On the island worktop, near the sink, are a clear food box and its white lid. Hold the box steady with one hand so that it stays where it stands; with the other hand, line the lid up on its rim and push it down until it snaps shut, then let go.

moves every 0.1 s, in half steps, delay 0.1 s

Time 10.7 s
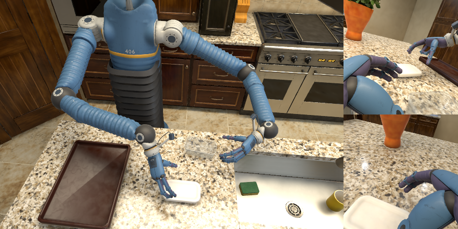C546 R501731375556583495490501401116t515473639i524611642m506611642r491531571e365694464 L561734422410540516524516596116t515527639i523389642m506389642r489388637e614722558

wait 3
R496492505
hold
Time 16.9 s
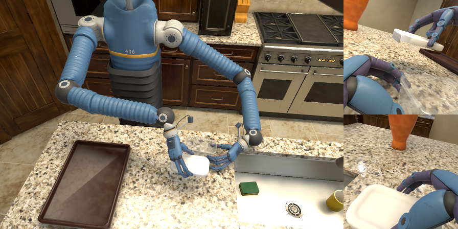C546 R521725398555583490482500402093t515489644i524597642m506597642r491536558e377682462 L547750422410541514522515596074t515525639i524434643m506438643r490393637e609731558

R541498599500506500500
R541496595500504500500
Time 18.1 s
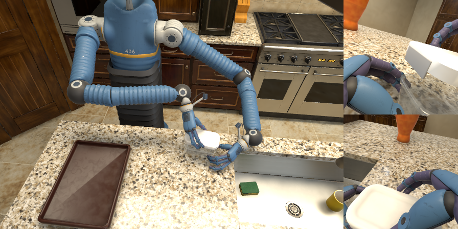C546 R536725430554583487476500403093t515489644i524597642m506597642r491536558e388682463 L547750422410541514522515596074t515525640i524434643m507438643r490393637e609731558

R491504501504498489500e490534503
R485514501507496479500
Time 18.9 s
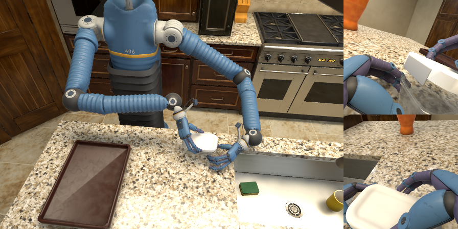C546 R533732429570571493479511403093t515489644i524597642m506597642r491536558e377697465 L547750422410541514522515596074t515525640i524434643m507438643r490393637e609731558

R502506505t503531504m499484499
R506500506
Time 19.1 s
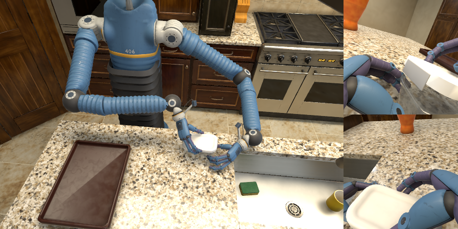C546 R533734430571570493480512403093t515489644i524597642m506597642r491536558e377699465 L547750422410541514522515596074t515525640i524434643m506438643r490393637e609732558

R506498506497500501500
R506498508495500502500
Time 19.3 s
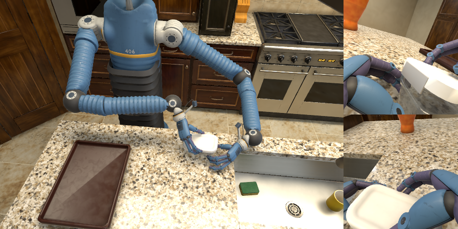C546 R534735430571570493479511403093t516489644i524597642m505597642r491536558e378699465 L547750422410541514522515596074t515525639i524434643m506438643r490393637e609731558

R506500508490502505500
R506504508487502506500
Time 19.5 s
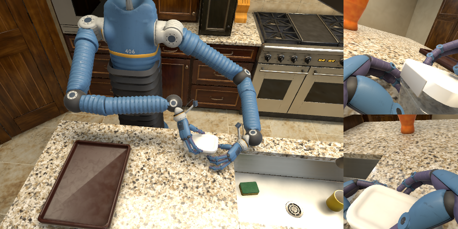C546 R535735430570571492479510403093t516489644i524597642m505597642r491536558e378699465 L547750422410541514522515596074t515525639i524434643m506438643r490393637e609731558

R505506504492500512500t501531504
R503506499498500516500 Li500502500m500502500
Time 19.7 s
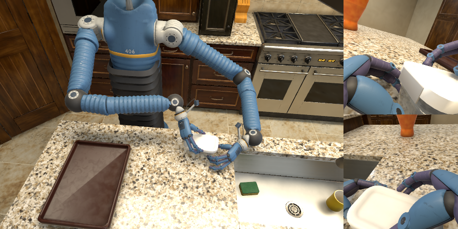C546 R535736431568572488478504402093t516489644i524597642m505597642r491536558e381697465 L547750422410541514522515596074t515525639i524435643m506438643r490393637e609731558

R503504499503500516500
R502504501504500514500
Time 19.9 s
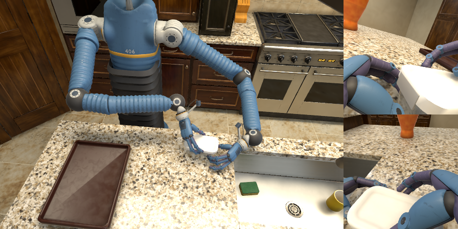C546 R536737430564576488478503402093t515489644i524596642m505597642r491536558e382696465 L547750422410541514522515596074t515525639i524434644m506438643r490393637e609731558

R500500500504500512500 Li499503499m500502499
R499498502502500511500
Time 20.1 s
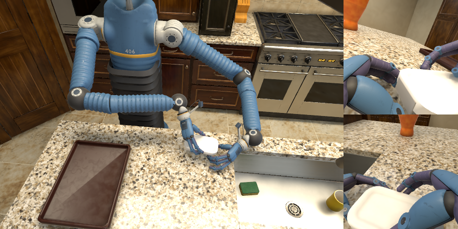C546 R536738430560580489478503402093t515489644i524596642m505597642r491536558e385693464 L547750422410541514522515596074t515525639i524435644m507438644r490393637e609731558

hold
hold
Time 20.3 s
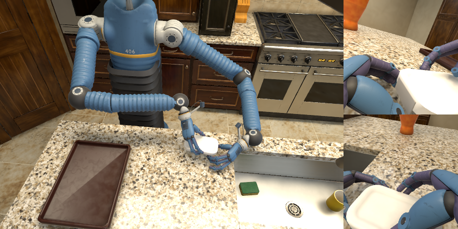C546 R536738430557581490478503403093t515488644i524596642m505597642r491536558e386692464 L547750422410541514522515596073t515525639i524435643m506438643r490393637e609731558

hold
R497502501
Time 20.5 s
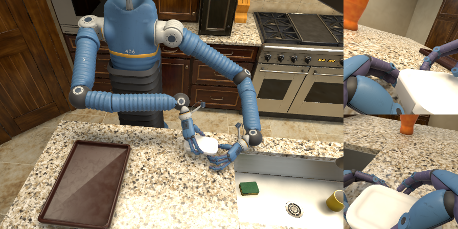C546 R536738430556582490478503403093t515488644i524596642m505597642r491536558e387692464 L547750422410541514522515596073t515525639i524435643m506439643r490393637e609731558

R497506501
R499510502
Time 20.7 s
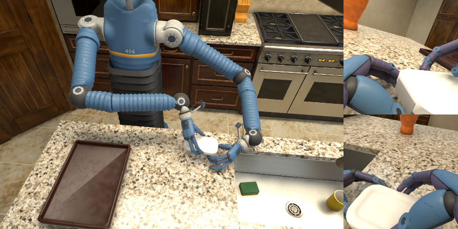C546 R536739430556582490478503402093t515488644i524596642m506597642r491536558e386692464 L547750422410541514522515596074t515525639i524435643m506439643r490393637e609731558

R499514502
R499518502
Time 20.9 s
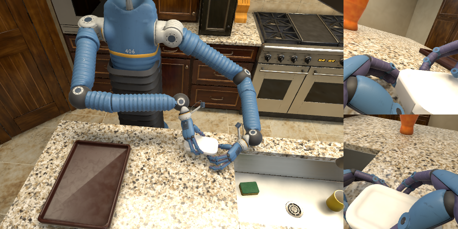C546 R536739430556582489478503402094t515488644i524596642m506597642r491536558e387692464 L547750422410541514522515596074t515525639i524435643m506438643r490393637e609731558

R499522502t499531504m500485499
R499522502t499534504i498484500
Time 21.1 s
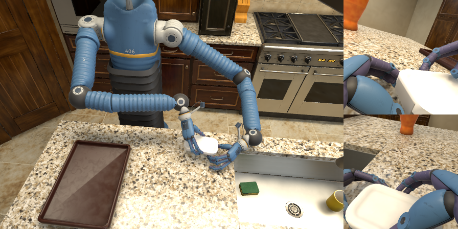C546 R535739430557582489478502402094t517488644i525596642m507597642r491536558e386692464 L547750422410541514522515596074t515525639i524435643m506438643r490393637e609732558

R502524501
hold
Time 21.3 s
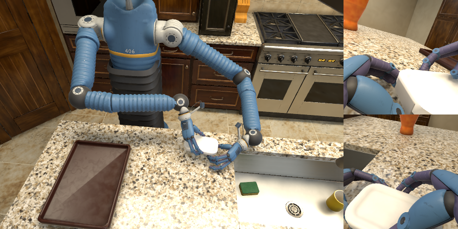C546 R535740430557582489478502402094t517488644i525596642m508597642r491536558e386692464 L547750422410541514522515596074t515525639i524435643m506438643r490393637e609732558

hold
R500512500
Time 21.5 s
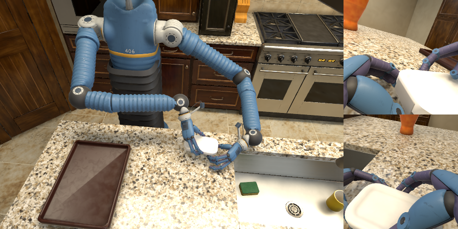C546 R535740430557582489478502402094t517488644i525596642m508597642r491536558e386693464 L547750422410541514522515596074t515525639i524435643m506438643r490393637e609732558

R502502501
R502496501
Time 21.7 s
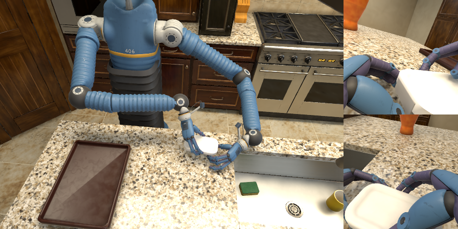C546 R536739430557582489478502402094t517488644i525596642m507597642r491536558e387692464 L547750422410541514522515596074t515525639i524435643m507438643r490393637e609732558

R499492502
R499490502
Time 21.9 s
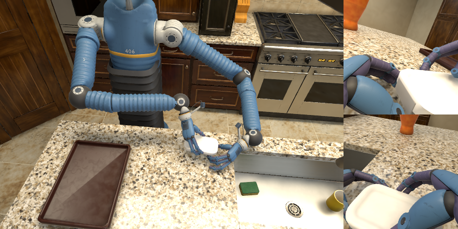C546 R536739430556582490478503403093t515488644i524596642m506597642r491536558e387691464 L547750422410541514522515596074t515525639i524435643m507438643r490393637e609732558

R499488502t502534504m500484498
hold
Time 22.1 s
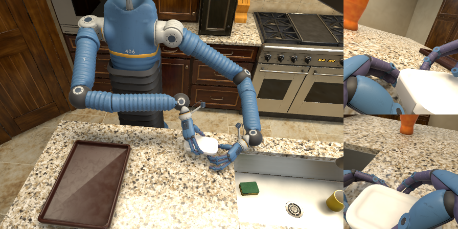C546 R536738430556582490478503403093t514489644i524596642m506597642r491536558e387691464 L547750422410541514522515596074t515525639i524435643m507438643r490393637e609731558

hold
Rt504533504
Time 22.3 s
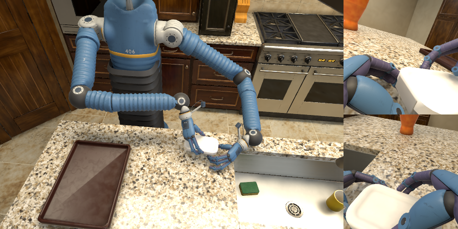C546 R536738430556582490478503403093t514489644i524596642m506597642r491536558e387691464 L547750422410541514522515596074t515525639i524435643m507438643r490393637e609731558

hold
hold
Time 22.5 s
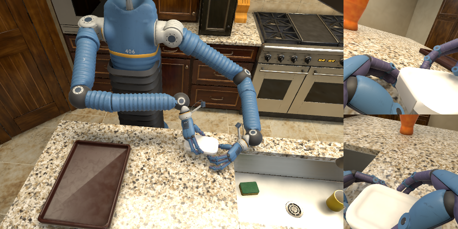C546 R536738430556582490478503403093t515489644i524596642m507597642r491536558e387691464 L547750422410541514522515596074t515525639i524435643m507438643r490393637e609731558

R497486503
R497472503
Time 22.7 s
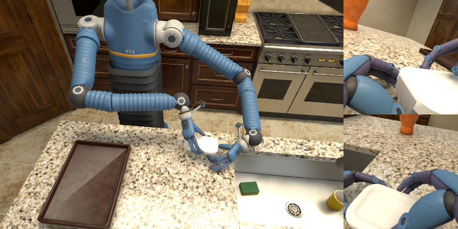C546 R536738430556582490478503403093t515489644i524596642m507597642r491536558e387691464 L547750422410541514522515596074t515525639i524435643m507438643r490393637e609731558

R497454501
R499444502
